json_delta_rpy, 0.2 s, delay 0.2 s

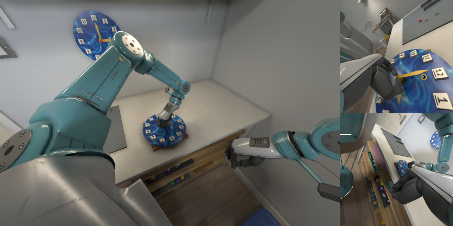R 418 39 143, 0 0 -100, -26 97 0, 0, tips 11 42 121, 22 48 125, 3 51 126. L 420 386 51, -1 4 -100, 98 19 0, 3, tips 18 -34 105, 19 -58 107, 6 -45 63. Base. Head 47 41. Camera 151 60 505, 52 55 -65, 73 -68 0

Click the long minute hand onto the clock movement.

{"left": {"position": {"x": 0.1, "y": 0.1, "z": -1.3}, "grip": 0.00}}
